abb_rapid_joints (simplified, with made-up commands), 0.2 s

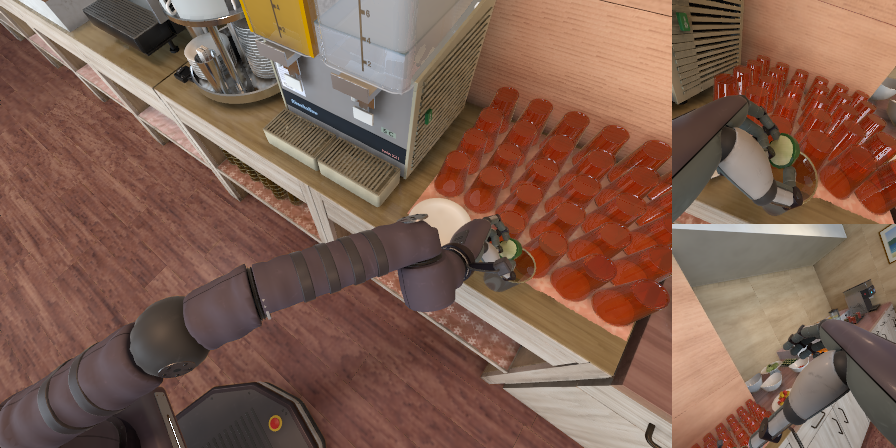R joints 21 -51 16 128 21 10 34, 409 -300 537, 85 44 -28, 52 -77 36, 114, tips 15 -24 137, 21 109 141, 4 109 141, -13 110 136, -28 111 118. L joints -17 71 -11 35 134 -25 -73, 924 -40 124, 57 -52 -63, -67 -74 0, 17, tips 15 -19 121, 15 -66 123, 7 -35 78, -9 -33 69, -22 -32 61. Torso joints 425. Camera 568 -71 735, 18 44 -88, 81 -58 -12
T_ROB_R: MoveAbsJ [20.8,-50.7,16.0,127.5,21.2,9.9,34.0], v10, fine, tool0;
T_ROB_R: g_MoveTo 114.2;
T_ROB_R: Set_thumb [15.1,-24.4,137.4];
T_ROB_R: Set_index [21.1,109.2,140.6];
T_ROB_R: Set_middle [3.9,109.5,140.5];
T_ROB_R: Set_ring [-12.5,110.0,135.9];
T_ROB_R: Set_little [-28.1,111.1,118.2];
T_ROB_L: MoveAbsJ [-16.9,71.1,-11.5,35.4,133.8,-24.6,-72.6], v10, fine, tool0;
T_ROB_L: g_MoveTo 16.7;
T_ROB_L: Set_thumb [15.3,-19.2,121.3];
T_ROB_L: Set_index [15.1,-66.4,122.8];
T_ROB_L: Set_middle [6.7,-35.3,77.7];
T_ROB_L: Set_ring [-8.9,-32.8,68.7];
T_ROB_L: Set_little [-22.2,-32.4,60.7];
Set_torso [425.3];

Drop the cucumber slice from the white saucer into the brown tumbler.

T_ROB_R: MoveAbsJ [20.8,-50.7,15.9,127.5,21.2,9.9,34.0], v10, fine, tool0;
T_ROB_L: MoveAbsJ [-17.9,73.9,-11.2,31.1,134.2,-26.9,-72.7], v100, fine, tool0;
T_ROB_L: g_MoveTo 15.6;
T_ROB_L: Set_thumb [15.4,-19.4,121.1];
T_ROB_L: Set_index [15.2,-65.5,122.3];
T_ROB_L: Set_middle [6.7,-35.3,78.0];
T_ROB_L: Set_ring [-8.8,-32.8,68.0];
T_ROB_L: Set_little [-22.2,-31.4,61.7];
